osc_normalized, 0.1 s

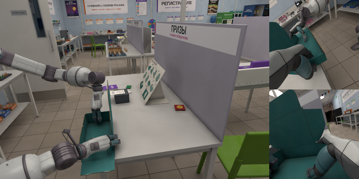R 738 -102 808, 23 78 -58, 97 -14 20, 80, tips 24 8 152, 30 109 155, 6 109 155. L 683 137 818, -1 20 -98, -2 98 20, 11, tips 28 -63 142, 31 -97 156, 5 -92 154. Base. Camera 791 -833 1400, 13 91 -39, 99 -16 -3

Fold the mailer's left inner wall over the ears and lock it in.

[0.000, 0.000, 0.000, 0.000, 0.000, 0.000, -0.35, 0.007, 0.000, -0.001, 0.000, 0.000, 0.000, 0.000, 0.000, 0.000, 0.000, 0.000, 0.000, 0.000, 0.000, 0.000, 1.00, -0.003, -0.010, -0.011, 0.000, 0.000, 0.000, 0.000, 0.000, 0.000, 0.000, 0.000, 0.000]
